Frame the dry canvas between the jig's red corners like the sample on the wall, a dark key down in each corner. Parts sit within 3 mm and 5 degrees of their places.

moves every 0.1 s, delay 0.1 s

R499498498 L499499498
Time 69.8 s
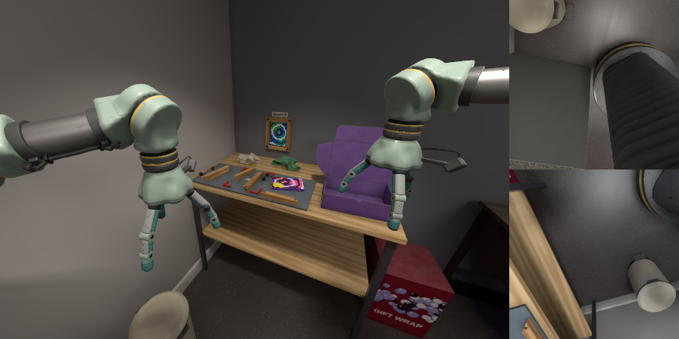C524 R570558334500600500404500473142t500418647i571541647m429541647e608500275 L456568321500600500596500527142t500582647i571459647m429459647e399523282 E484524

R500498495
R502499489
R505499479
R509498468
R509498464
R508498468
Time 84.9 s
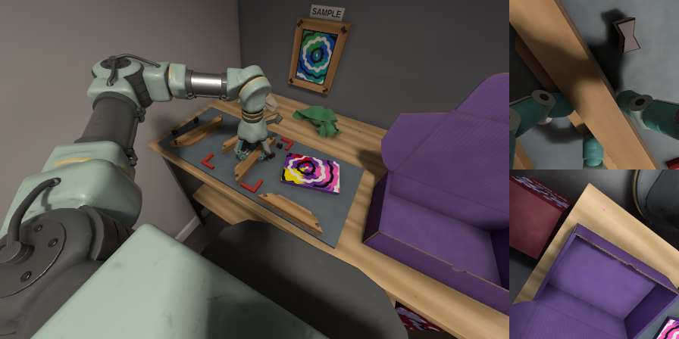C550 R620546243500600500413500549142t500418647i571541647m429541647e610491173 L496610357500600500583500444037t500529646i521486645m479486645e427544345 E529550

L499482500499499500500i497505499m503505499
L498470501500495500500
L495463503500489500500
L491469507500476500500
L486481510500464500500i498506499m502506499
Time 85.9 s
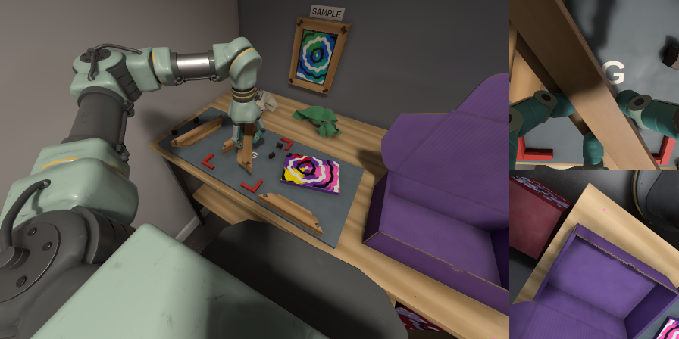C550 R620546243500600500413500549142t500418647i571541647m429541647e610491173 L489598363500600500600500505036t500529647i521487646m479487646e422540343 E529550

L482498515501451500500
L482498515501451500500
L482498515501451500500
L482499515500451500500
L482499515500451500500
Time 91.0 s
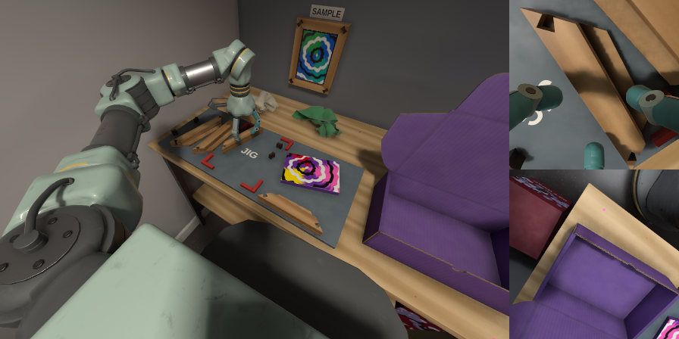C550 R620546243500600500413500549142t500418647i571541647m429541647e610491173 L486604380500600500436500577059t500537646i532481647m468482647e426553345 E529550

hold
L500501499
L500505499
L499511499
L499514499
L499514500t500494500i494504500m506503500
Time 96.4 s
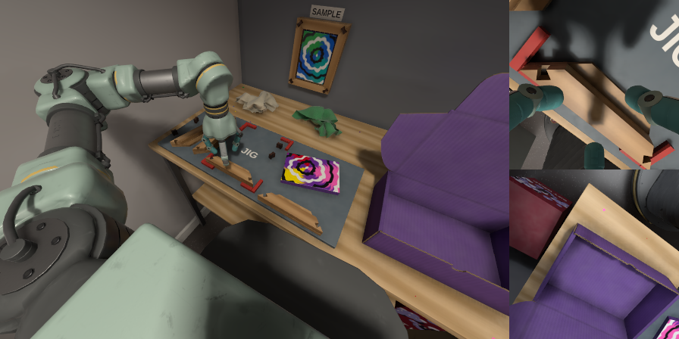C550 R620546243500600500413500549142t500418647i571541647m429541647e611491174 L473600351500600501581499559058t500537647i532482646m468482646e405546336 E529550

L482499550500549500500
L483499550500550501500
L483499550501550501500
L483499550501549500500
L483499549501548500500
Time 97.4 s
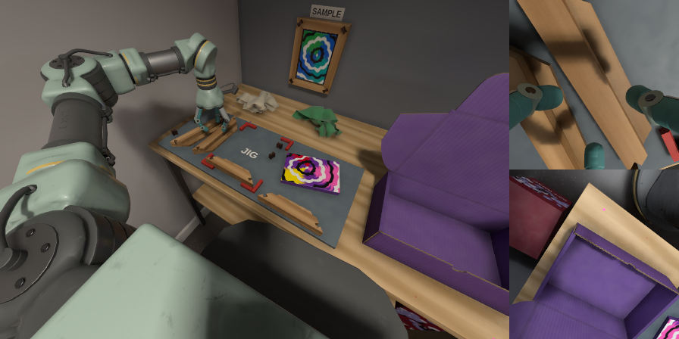C550 R620546243500600500413500549142t500418647i571541647m429541647e611491173 L461603388500600500583500445058t500537647i532482646m468482646e410541339 E529550

hold
L500499499500500500500
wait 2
L499504499
L499509499
L499514499
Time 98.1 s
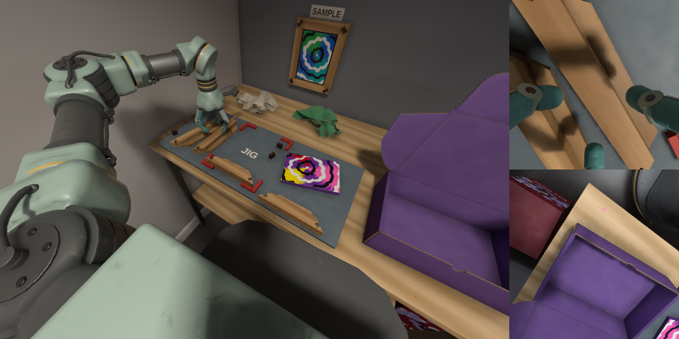C550 R620546243500600500413500549142t500418647i571541647m429541647e611491173 L461605388500600500583500444058t500537647i532482646m468482646e410542339 E529550

L500515498t500496500i497502500m503501500
L500512498500500501500t500488500i490506500m510505500
L500506499t500488500
Lt500489500i490506500m510506500
Lt500501500i501500500m504503500
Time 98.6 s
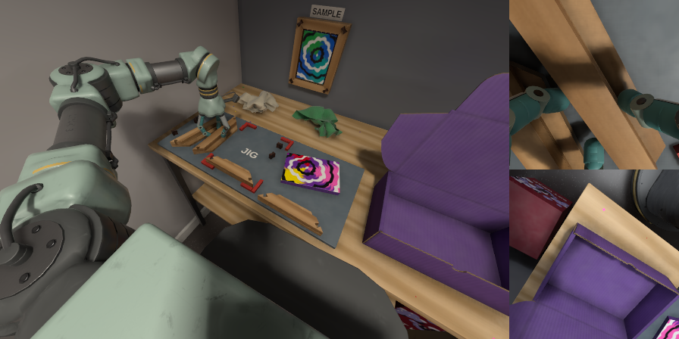C550 R620546243500600500413500549142t500418647i571541647m429541647e611491173 L461610388500600500583500444043t500529647i525485647m475485646e411544339 E529550

Lm504503500
Lt500494498i497503499m502502499
Lt500490497i491506497m506505497
L500498499t500489497i489506497m507505497
L500491499i492506497
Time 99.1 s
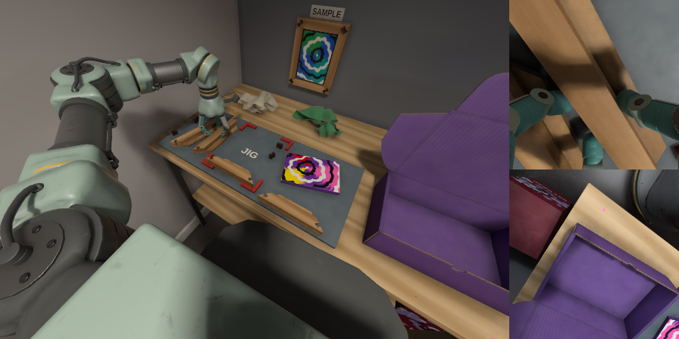C550 R620546243500600500413500549142t500418647i571541647m429541647e611491173 L461610388499600500583500444038t500528647i523486646m479486646e411544339 E529550

L501481498i496506498m505506497
L505468495i498506498
L511462490m503507498
L525469479
L536484471
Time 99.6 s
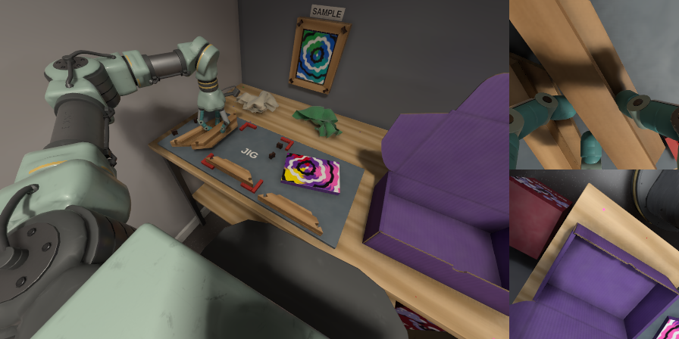C550 R620546243500600500413500549142t500418647i571541647m429541647e611491173 L462602387500600500583500444034t500528647i519487646m482486645e411541339 E529550

L534501473i498507499m502507499
L522512482
L509512492
hold
Lt500490497i499506498m501507498
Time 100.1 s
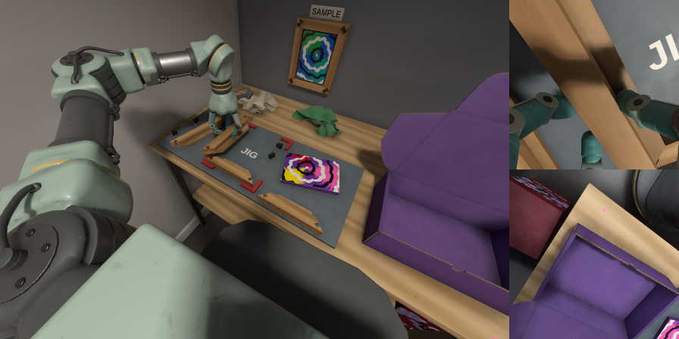C550 R620546243500600500413500549142t500418647i571541647m429541647e610491173 L473602379499600500583501444034t500528647i519487646m481487646e414540341 E529550

hold
hold
L500503499500500499500i495505498m504504498
L499508499499499498500
L500512498
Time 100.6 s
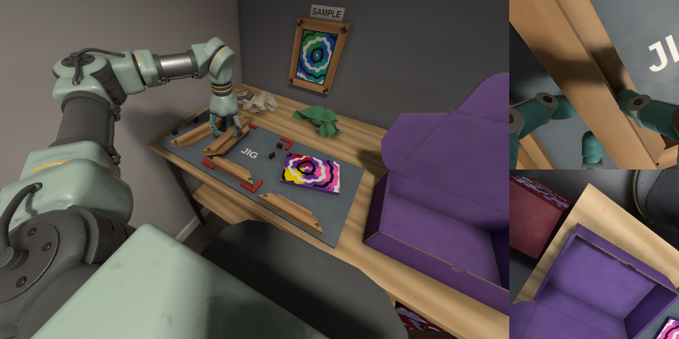C550 R620546243500600500413500549142t500418647i571541647m429541647e611491173 L473602379500600500583500444034t500528647i519487646m481487646e414541341 E529550

L501513497
L502513497
L502513498t500493498i497504499m502504499
L501509499t500498499i499501499m501501499
L500505499t500501500i501499500m499500500
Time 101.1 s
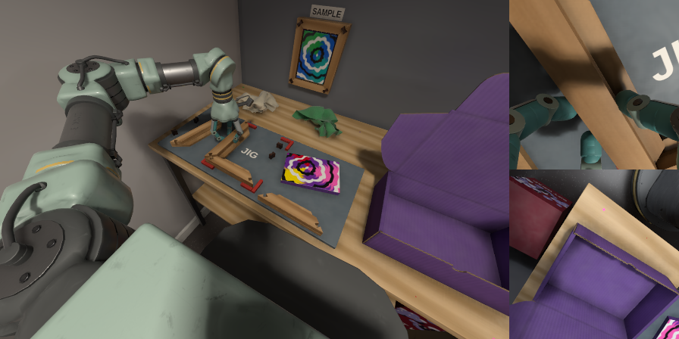C550 R620546243500600500413500549142t500418647i571541647m429541647e611491173 L474608378501600499583499444033t500528647i518487646m482486646e414544341 E529550

Lt500502500i503499500m498499500
Lt500503500i504499500m497499500
Lt500504500i505498500m496498500
L500499499t500507499i509496500m491497500
Lt500504499i509497501m491497501
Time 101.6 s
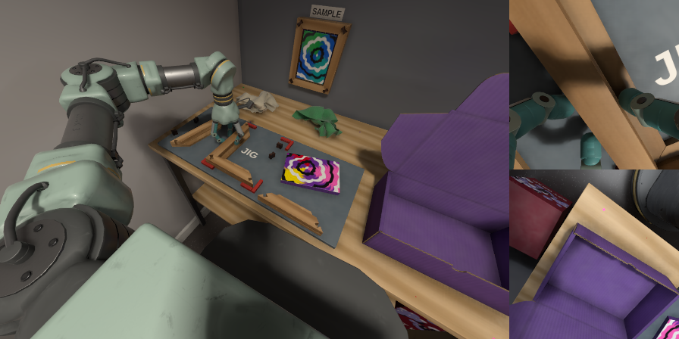C550 R620546243500600500413500549142t500418647i571541647m429541647e611491173 L474610378501600499583499444042t500533648i522484646m479484646e414545341 E529550

hold
Lm496499501
L499495499t500499500i502500500m498500500
L499489499
L503479499500503500500
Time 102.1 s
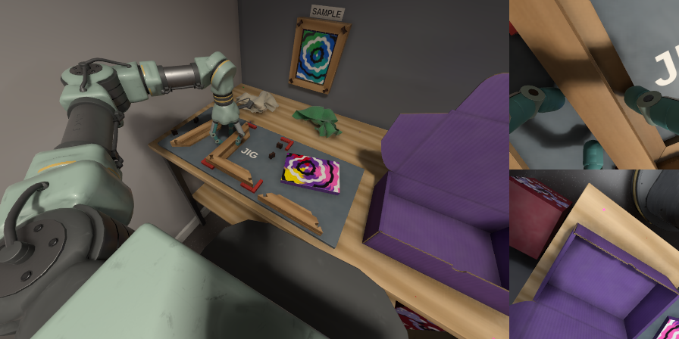C550 R620546243500600500413500549142t500418647i571541647m429541647e611491173 L474610378501600499583499444054t500536647i530482647m470482647e414545341 E529550

L511471498500507500500
L526471496501515500500t500492500i493505500m507505500
L542480494501524500500t500488500i490506500m510506500
L555491492501532500500t500488500i490506500m510506500
L561497492500536500500t500498499i498501499m502501499
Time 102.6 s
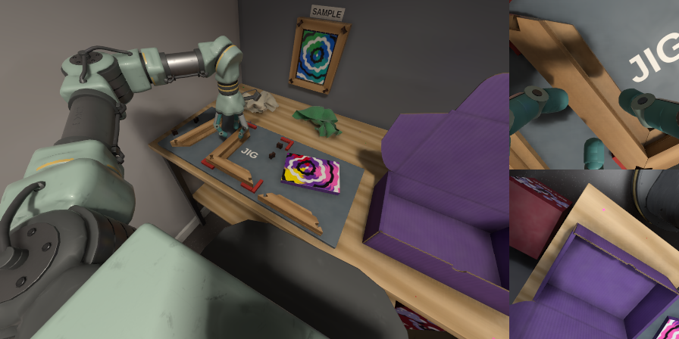C550 R620546243500600500413500549142t500418647i571541647m429541647e611491173 L481601377501600500574499433043t500529647i526485647m475485647e419540343 E529550

L563499492500537500500t500495498i494504498m506504498
L562499491501537500500t500499500i499500500m501500500
L560499492501536500500t500495499i495503499m505503499
L557500492501534500500t500495499i494503498m506503498
L546504493500527500500t500499501i499501501m501501501
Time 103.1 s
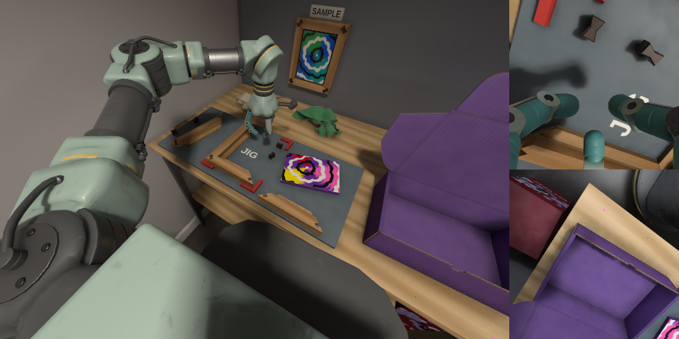C550 R620546243500600500413500549142t500418647i571541647m429541647e610491173 L507600374500600500530500405028t500521646i519489646m481489646e441537348 E529550

L530510495501517500500t500500501i499500500m500500501
L513512498500508500500t500497499i496502499m504502499
L503508499t500501500i501500501m499500501
L499502500500501499500
hold
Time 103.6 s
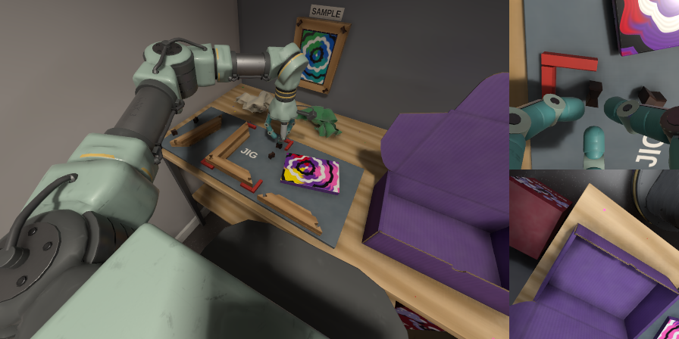C550 R620546243500600500413500549142t500418647i571541647m429541647e610491173 L519604372499600500505500400019t500518645i515491645m485491645e453538348 E529550

Lt500501501
hold
L499502499
L498509500
L498515500500499500500
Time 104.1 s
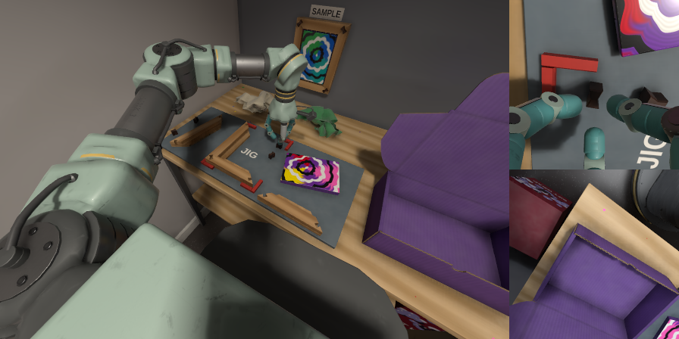C550 R620546243500600500413500549142t500418647i571541647m429541647e610491173 L520604372500600500505500400025t500520647i518490647m483490647e453538348 E529550

L498518500
L498515500t500495500i496502500m505502500
L499509499
L499504499t500495500i495502500m505503500
Lt500495500i495502500m505503500
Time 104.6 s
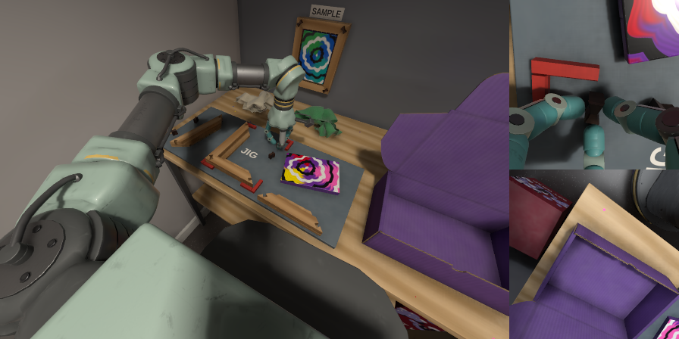C550 R620546243500600500413500549142t500418647i571541647m429541647e610491173 L519611372500600500506500400017t500516647i515492647m486492647e453542349 E529550

Lt500495500i495503500m504503500
Lt500498499i498501499m502501499
Lt500496498i496503497m505503497
Lt500497498
L499494499t500496498i496503498
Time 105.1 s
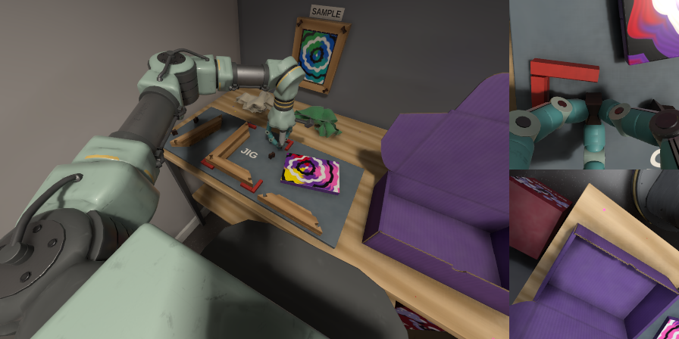C550 R620546243500600500413500549142t500418647i571541647m429541647e610491173 L519611372500600500506500400008t500512646i511493646m491495646e453542349 E529550

L499486499t500497499m503501499
L496475498501497500500
L490465497500491500500
L480466493500480500500t500497499
L468477489500466500500
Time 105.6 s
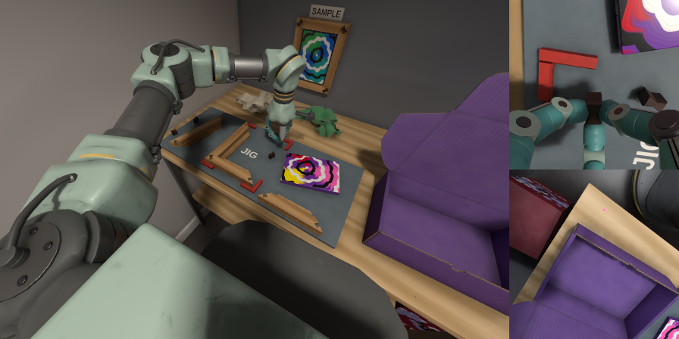C550 R620546243500600500413500549142t500418647i571541647m429541647e610491173 L518603372500600500511500401007t500512646i510494646m491495646e452538348 E529550

L458490486500456500500
L453497485500450500500
L452499484500449500500
L452499484500448500500
L453500483499448500500
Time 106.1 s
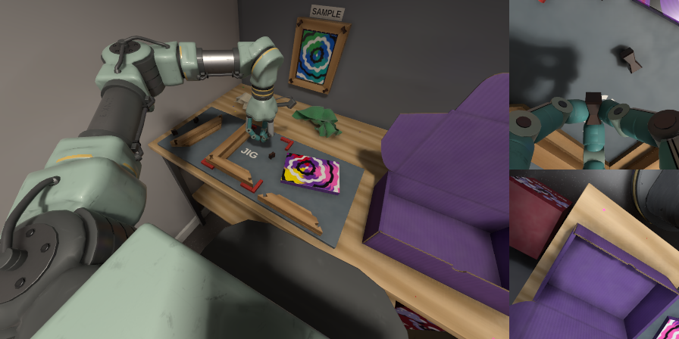C550 R620546243500600500413500549142t500418647i571541647m429541647e610491173 L501599366500600501568501427007t500511646i510494646m491495646e435537347 E529550

L453499483499448500500
L453500483499448500500
L452499484500448500500
L452499484500448500500
L453499484500449500500
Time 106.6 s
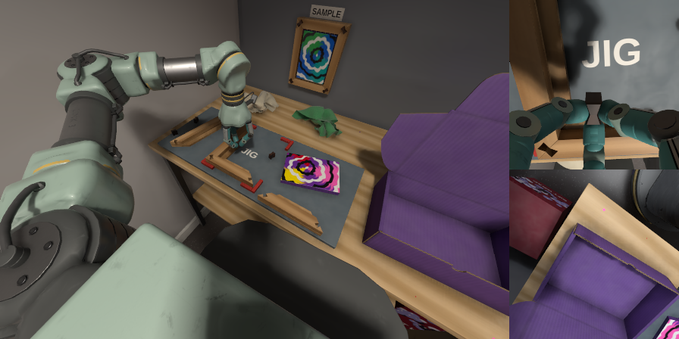C550 R620546243500600500413500549142t500418647i571541647m429541647e611491173 L481599360500600500600500494007t500511646i510494646m491495646e415541341 E529550

L453499483500449500500i496504498m502502499
L454500483500449500500
L461504486500457500500
L473511490499470500500
L486513495500485500500
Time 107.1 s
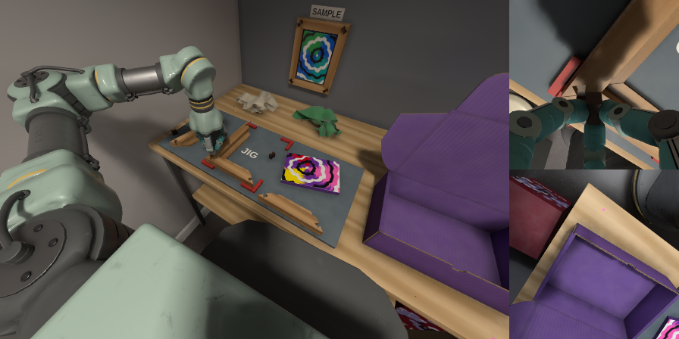C550 R620546243500600500413500549142t500418647i571541647m429541647e611491174 L463600354500600500580499560007t500512647i510494646m491495646e397545331 E529550

L495510498500494501500
hold
R500499499
Lt500496498m502501499
hold
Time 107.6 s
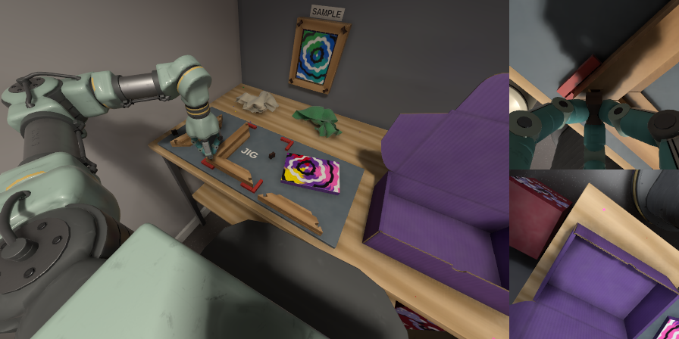C550 R621546243500600500413500549142t500418647i571541647m429541647e611491174 L461603353500600500574500567007t500512647i510494646m491495646e395547329 E529550

L500499498501501499500
L501499497502502499500
L501500497503502499500
L501501498
L500503499
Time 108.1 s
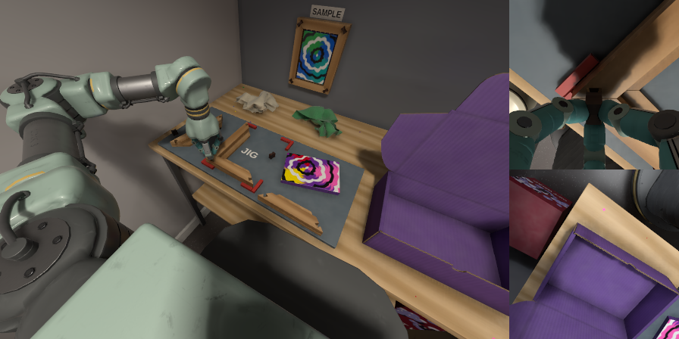C550 R621546243500600500413500549142t500418647i571541647m429541647e611491174 L461604353500600503576498565007t500511646i510494646m491495646e394547329 E529550

L500505499
L499506499t500498499i498502499m501500500
Lt500499500i499500500m501500500
L499502499t500502500i501499500m499499500
Lt500503500i503499500m497499500
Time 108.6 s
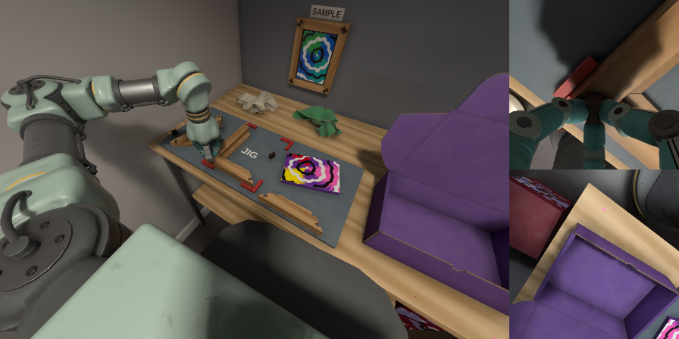C550 R621546243500600500413500549142t500418647i571541647m429541647e611491174 L461606353501600503576498565008t500512647i511493647m491495646e394548329 E529550

Lt500504500i504498500m496498500
Lt500504500i504498500m495497500
Lt500504500
Lm497498500
L500494499
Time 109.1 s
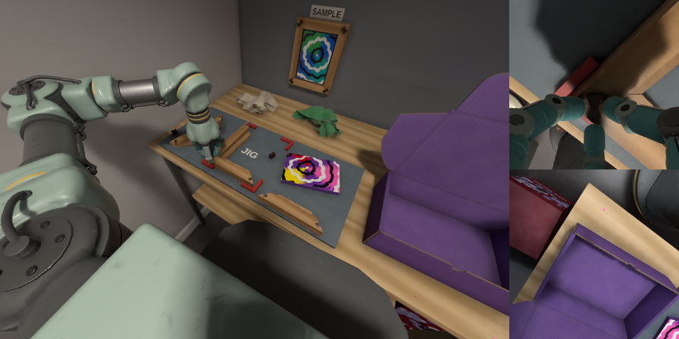C550 R621546243500600500413500549142t500418647i571541647m429541647e611491174 L461606353501600503576498565018t500518647i515491646m486492646e394548329 E529550

L500487499
L505480496500507500500
L514477489500519500500
L525480481500532501500t500508500i508496500m492495500
L532487476500542501500t500517500i515492500m485491500
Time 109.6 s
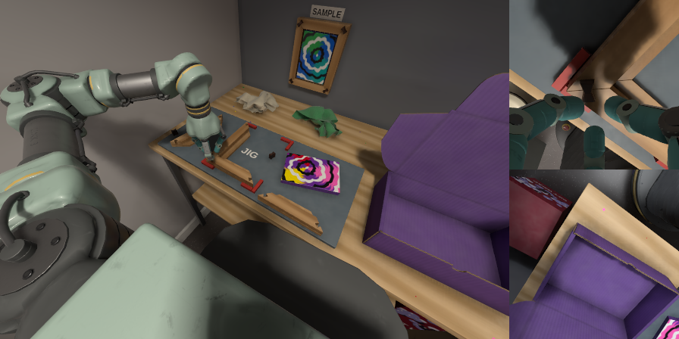C550 R621546243500600500413500549142t500418647i571541647m429541647e611491174 L464600351501600503583498556021t500519647i516491647m484491646e395546329 E529550

L536494473500547501500t500517500i516491500m484491500
L537498472500550501500
L537499472500550501500t500505500
L536499472500550501500
L536499472500549501500
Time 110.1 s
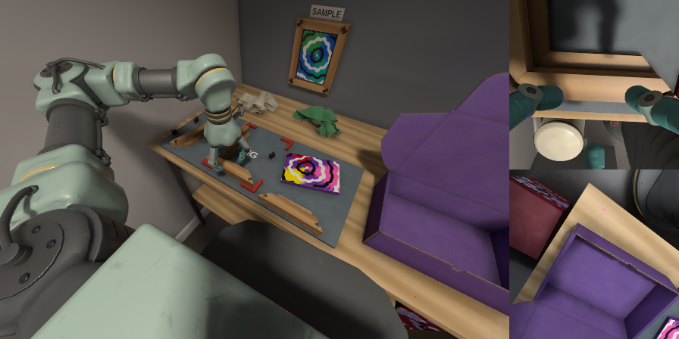C550 R621546243500600500413500549142t500418647i571541647m429541647e611491174 L478598340501600503600500491058t500537647i532482647m468482646e406543337 E529550

L537498472500550501500
L537498472500550501500
L537498472499550501500
L536499472499549501500
L536499472499549501500
